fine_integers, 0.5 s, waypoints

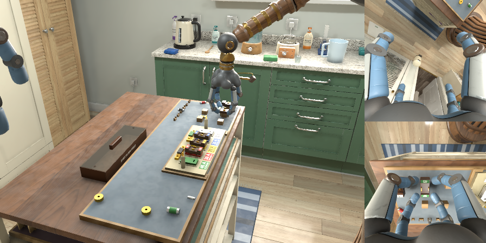R 556 -479 60, 0 0 -100, 58 82 0, 52, tips 0 -36 179, 36 0 179, 0 36 179, -37 0 179. L 522 552 511, 0 0 -100, 0 -100 0, 195, tips 0 110 179, 110 0 179, 0 -110 179, -110 0 179. Base. Camera 92 719 664, 44 -77 -46, -87 -48 -2
55625,-47896,5972,-9515,-29897,-7,5244,0,-3609,17925,3619,27,17881,47,3595,17894,-3698,-9,17893,52206,55180,51087,-31396,6,32,19540,0,10975,17883,10984,0,17878,0,-10984,17878,-10984,0,17878,0,0,0

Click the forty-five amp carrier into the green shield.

55613,-47894,6014,-9515,-29896,-6,3386,0,-2522,17935,2770,30,17897,46,2689,17907,-2834,-8,17902,52205,55262,51049,-31406,6,16,19540,0,10979,17881,10986,0,17877,0,-10987,17877,-10986,0,17877,50,102,5
